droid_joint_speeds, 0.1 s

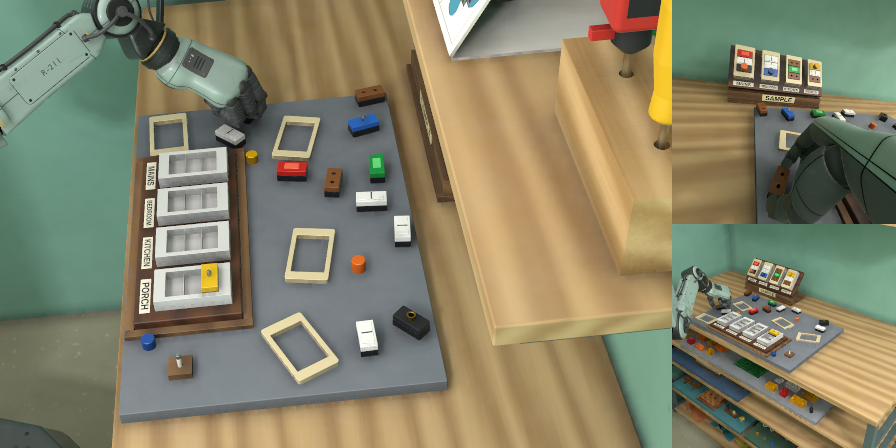R joints -30 9 94 -29 -72 78, 625 224 43, 24 29 -93, 77 -64 0, 24, tips 19 26 148, 20 86 150, 8 52 89, -13 48 79. Torso joints 687. Camera 460 -1171 1071, 16 72 -68, 96 -26 -5

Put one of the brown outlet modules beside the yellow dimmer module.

[0.00, 0.00, 0.00, 0.00, 0.00, 0.00, 0.94, -0.001, 0.025, -0.001, 0.001, -0.022, -0.003, 0.000, 0.000, 0.000, 0.000, 0.000, -0.009, 0.000]
